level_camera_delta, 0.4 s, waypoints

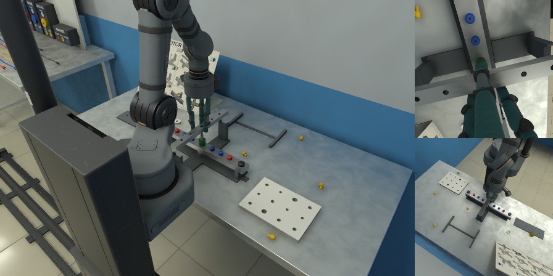R -33 635 904, 0 100 0, -17 0 -99, 38. Base. Camera 777, -1 61 79, 100 1 0

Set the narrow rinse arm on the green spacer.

R500526500501500499488 B500500500
